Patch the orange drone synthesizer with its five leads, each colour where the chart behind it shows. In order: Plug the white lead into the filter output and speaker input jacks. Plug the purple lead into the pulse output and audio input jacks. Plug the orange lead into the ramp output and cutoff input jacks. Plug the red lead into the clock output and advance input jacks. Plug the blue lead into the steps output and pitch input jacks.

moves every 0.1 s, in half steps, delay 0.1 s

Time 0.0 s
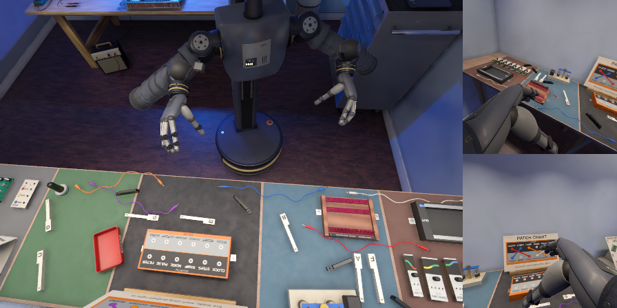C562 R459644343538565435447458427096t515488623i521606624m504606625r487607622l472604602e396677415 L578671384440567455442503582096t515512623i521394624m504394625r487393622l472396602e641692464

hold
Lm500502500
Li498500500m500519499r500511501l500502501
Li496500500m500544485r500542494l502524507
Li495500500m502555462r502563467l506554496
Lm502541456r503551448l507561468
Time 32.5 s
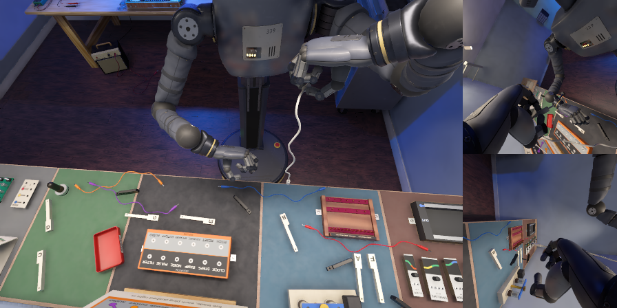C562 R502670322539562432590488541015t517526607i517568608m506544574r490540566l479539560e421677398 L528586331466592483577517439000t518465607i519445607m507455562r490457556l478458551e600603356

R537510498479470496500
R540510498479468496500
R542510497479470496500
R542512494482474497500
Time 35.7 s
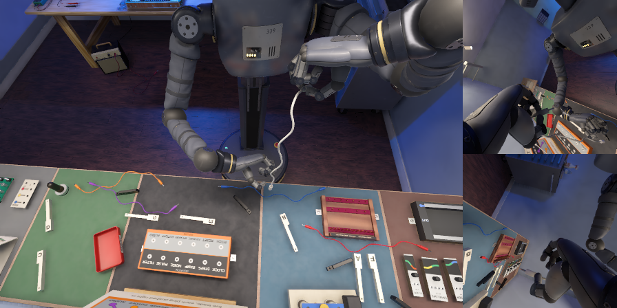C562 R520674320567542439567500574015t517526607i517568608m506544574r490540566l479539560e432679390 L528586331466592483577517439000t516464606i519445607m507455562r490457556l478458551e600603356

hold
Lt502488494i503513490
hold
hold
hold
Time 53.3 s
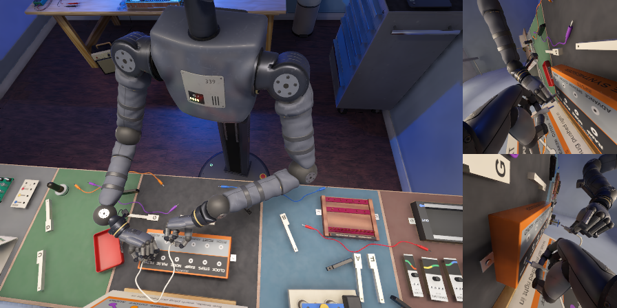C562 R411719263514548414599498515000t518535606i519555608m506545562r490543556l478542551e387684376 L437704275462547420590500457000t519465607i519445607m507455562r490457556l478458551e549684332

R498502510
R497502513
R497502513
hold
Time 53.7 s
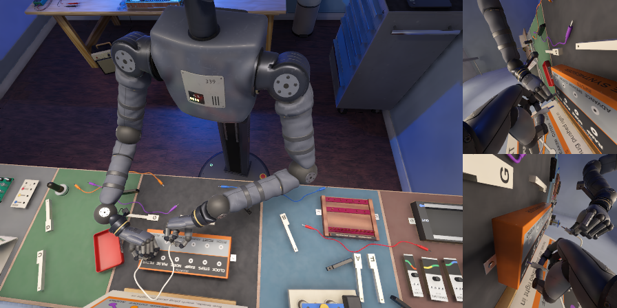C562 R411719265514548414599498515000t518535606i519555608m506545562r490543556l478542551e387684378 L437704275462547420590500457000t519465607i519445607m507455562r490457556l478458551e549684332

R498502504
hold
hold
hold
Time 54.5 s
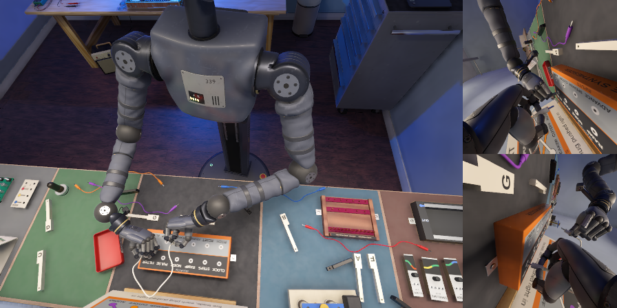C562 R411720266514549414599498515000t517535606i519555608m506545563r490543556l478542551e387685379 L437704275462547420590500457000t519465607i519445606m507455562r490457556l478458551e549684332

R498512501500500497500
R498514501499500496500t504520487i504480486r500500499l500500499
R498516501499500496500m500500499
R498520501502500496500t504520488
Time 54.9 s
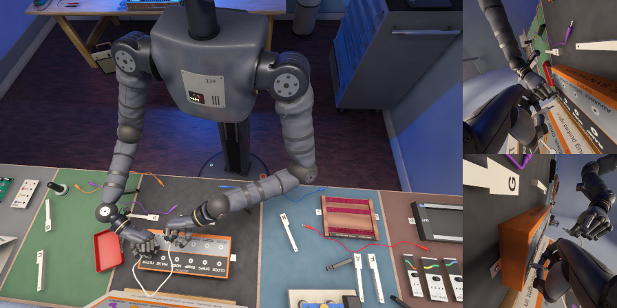C562 R411721266516547413599495515000t517536605i519555608m506545563r490543557l478541552e388685378 L437704275462547420590500457000t519465607i519445606m507455562r490457556l478458551e549684332

R498518501500500497500
R498518501500500497500
R498520501
R498520501
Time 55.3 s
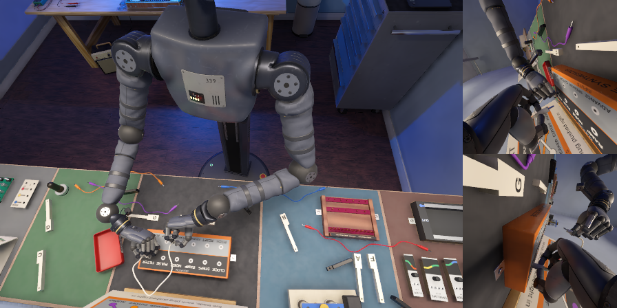C562 R411722266517546413599493515000t516536605i519555608m506545562r490543556l478541551e389685378 L437704276462546420590500457000t519465607i519445606m507455562r490457556l478458551e549684332

R498522501
hold
hold
hold
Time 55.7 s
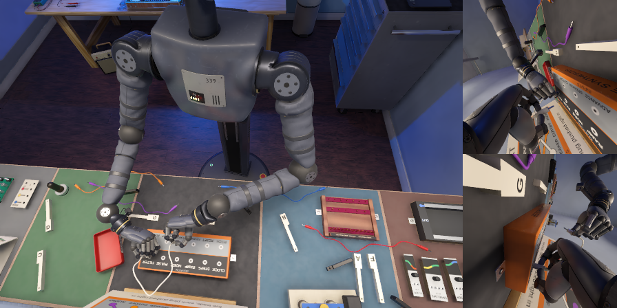C562 R411723266517546413599492515000t515536605i519555608m506545562r490543556l478541551e389685378 L437704276462546420590500457000t519465607i519445606m507455562r490457556l478458551e549684332

R500510500502500506500
R503500500503500510500
R503498500502500509500
R501498502
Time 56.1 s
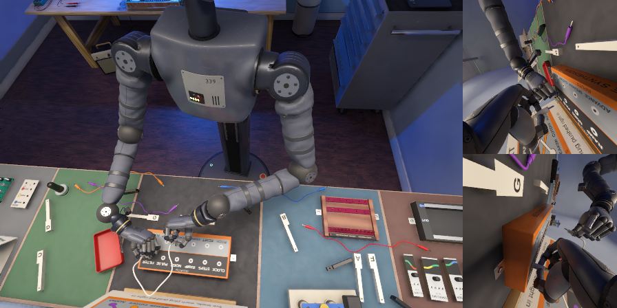C562 R411722266515548414599497515000t516536606i519555608m506545562r490543556l478541551e388685378 L437704275462547420590500457000t519465607i519445606m507455562r490457556l478458551e549684332

hold
R500498500
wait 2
R500502500
R500504500t502516491i503484490
Rt501506497i501494497
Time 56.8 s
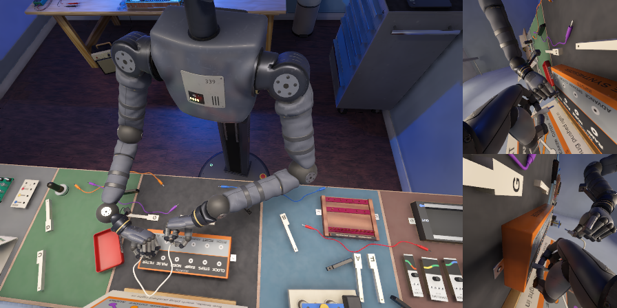C562 R411722266514548414599497515000t517536606i519555608m506545562r490543556l478541551e388685379 L437704275462547420590500457000t519465607i519445606m507455562r490457556l478458551e549684332

R500502500t500499500i500501500
Rt500498500i499502500
R500500503t501500500i500500499
R498490517t500499500i500501500
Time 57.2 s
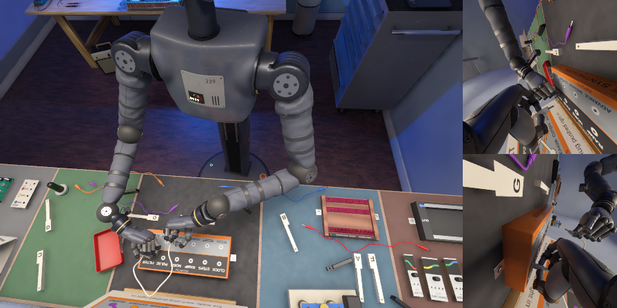C562 R411722266514548414599497515002t516534606i518557608m506545562r490543556l478541551e388685379 L437704275462547420590500457000t519465607i519445606m507455562r490457556l478458551e549684332

R495478532503502500500t500494501i499508499m500499502r500499501l500499501 L500500503500502500500
R492468548508506501500t500490500i499512500m500499506r500499502l501497503 L498498517502506499500
R493464558514510501500t501493500i499509500m500498507r500498506l500499504 L494498531502510499500
R497466557514510501500m500499507r500499504l501499503e464488557 L493500539502512499500
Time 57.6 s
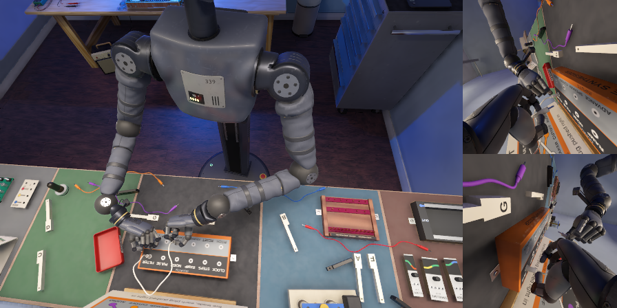C562 R409718274511552416599497512013t516527606i518566608m506544566r490542557l478539553e385685386 L437704277460547422589500454000t519465607i519445606m507455562r490457556l478458551e550683332

R501472546511508501500m500500506l501500505 L493500539502514499500
R502480522r500500502 L496500529502512499500t500488494
R503486500503502500500 L497502518e503500500
R502492490r500500502l500500502 L498502510501504502500e499504506
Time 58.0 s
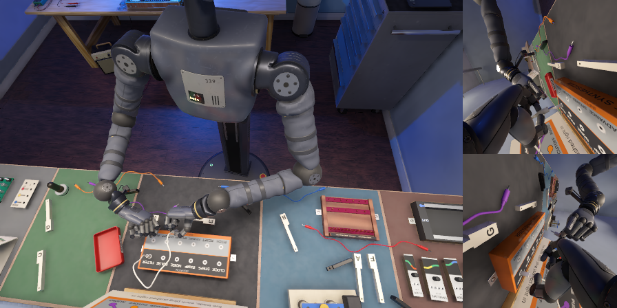C562 R409712282507558419600498506015t517525606i517568608m506543573r490541562l479539558e379683395 L435704285454548426585499447000t518465607i519445607m507455562r490457556l478458551e552682330

R502496493m500500501r500500502 L497500505e500502503
R500498497r500500502
Rr500500502
hold
Rr500500501
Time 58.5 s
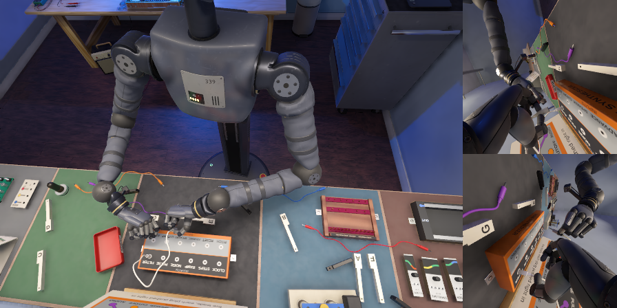C562 R409711281506558419600498506015t517525606i517568608m506543574r490541565l479539559e379683394 L434704286453548426584500446000t518465607i519445607m507455562r490457556l478458551e552682331

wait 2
L501500502
L501504502500498500500
L502522499500492500500
L502540493501484502500
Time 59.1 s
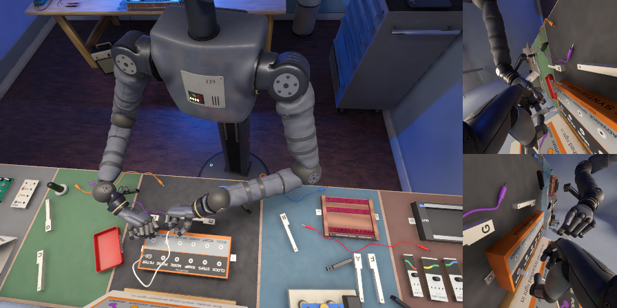C562 R409711281506558419600498506015t517525606i517568608m506543574r490541565l479539559e379683394 L435705286453548426585500447000t518465607i519445607m507455562r490457556l478458551e552682331

L503556485503476503500
L501556476501472504500
L498538466500478503500
L497518461501486502500
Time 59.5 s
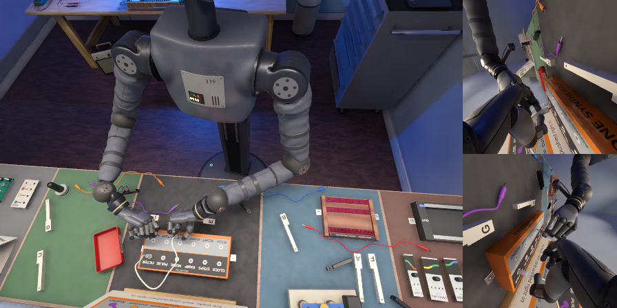C562 R409711281506558419600498506015t517525606i517568608m506543574r490541565l479539559e379683394 L435716282465548420593503462000t518465607i519445607m507455562r490457556l478458551e546689343

L498506466500492500500
L500502477
L500498490500500500500
L499500496
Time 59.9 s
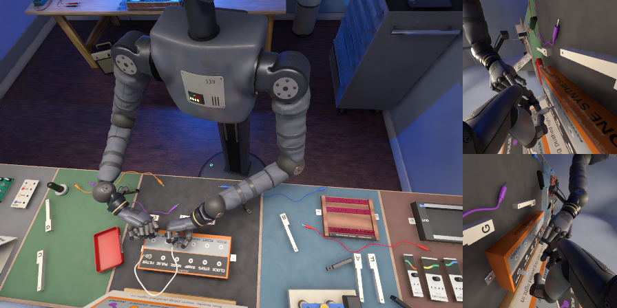C562 R409712281506558419600498506015t517525606i517568608m506543574r490541565l479539559e379683394 L435717275469548418594503467000t518465607i519445607m507455562r490457556l478458551e542690343

hold
hold
L500498500
hold
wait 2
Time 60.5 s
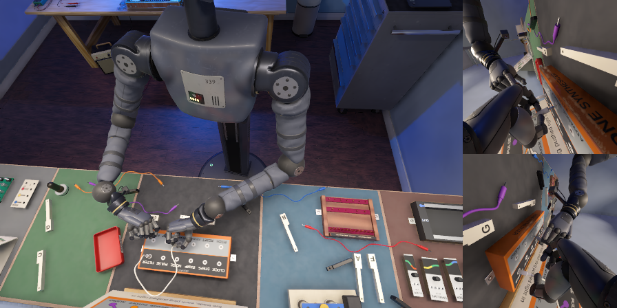C562 R409711281506558419600498506015t517525606i517568608m506543574r490541565l479539559e379683394 L435717275469548418594503466000t518465607i519445607m507455562r490457556l478458551e542689342

hold
L500504500499500498500
L501508502499502498500
L500508503
L500506500
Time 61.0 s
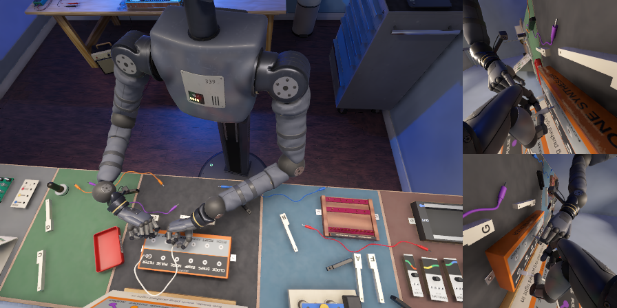C562 R409711281506558419600498506015t517525606i517568608m506543574r490541565l479539559e379683394 L435718275469548418594503466000t518465607i519445607m507455562r490457556l478458551e542689342

L501504504
L503502510
L504502512
L506504511
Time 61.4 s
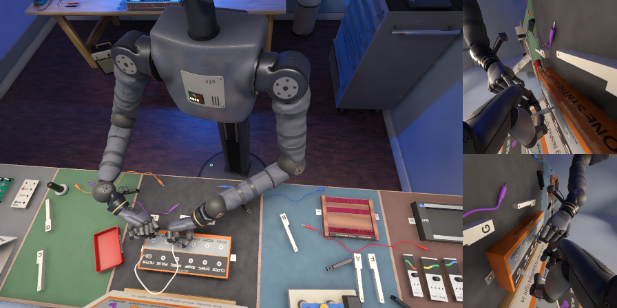C562 R409712281506558419600498506015t517525606i517568608m506543574r490541565l479539559e379683394 L435719276469548418594503466000t518465607i519445607m507455562r490457556l478458551e542690342

L505504509
hold
hold
hold
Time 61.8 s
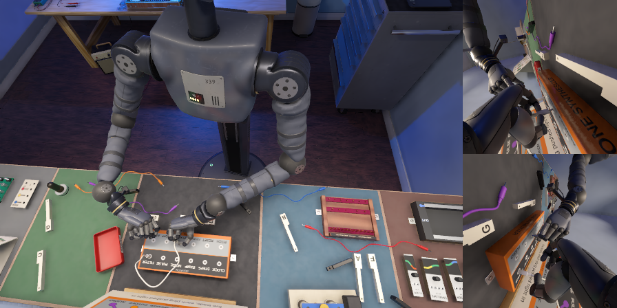C562 R409712281506558419600498506015t517525606i517568608m506543574r490541565l479539559e379683394 L436719278469548418594503466000t517465607i519445607m507455562r490457556l478458551e543690344

hold
L503504500
L503508497501500502500t502482491i504517486
L504512499501500504500t503481490i505518485
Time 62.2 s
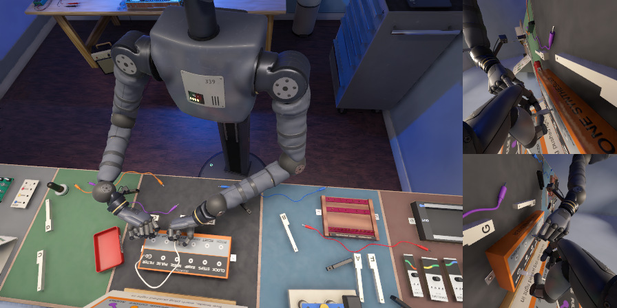C562 R409711281506558419600498506015t517525606i517568608m506543574r490541565l479539559e379683394 L436720277469548418594503466000t517465607i519445607m507455562r490457556l478458551e543690344

L504510499499500506500t503480489i505519484
L503512500499500506500
L506516501501500507500
L506516501502500506500
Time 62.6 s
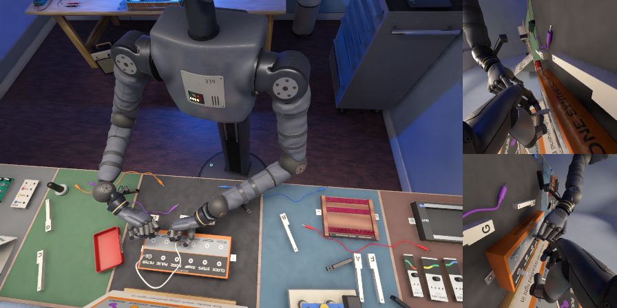C562 R409711281506558419600498506015t517525606i517568608m506543574r490541565l479539559e379683394 L436722277466547418594507466000t517464607i519445607m507455562r490457556l478458551e544690344

L504514499501500504500
L506516501
L506518501
L504520499503500500500
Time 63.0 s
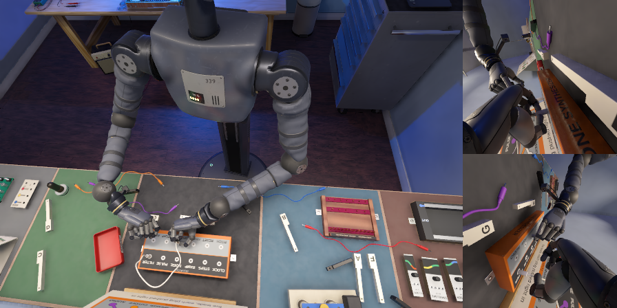C562 R409711281506558419600498506015t517525606i517568608m506543574r490541565l479539559e379683394 L436722277465545418593511466000t516464606i519445607m507455562r490457556l478458551e545690344

L506520501
L506520501
hold
hold
L503510500500500487500
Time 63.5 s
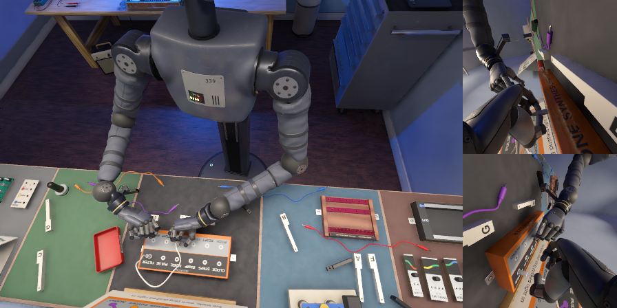C562 R409711281506558419600498506015t517525606i517568608m506543574r490541565l479539559e379683394 L436722277464545418593513466000t516464606i519445606m507455562r490457556l478458551e545689343

L500500500500500477500
L500498500
L500496500
L502496499499500498500
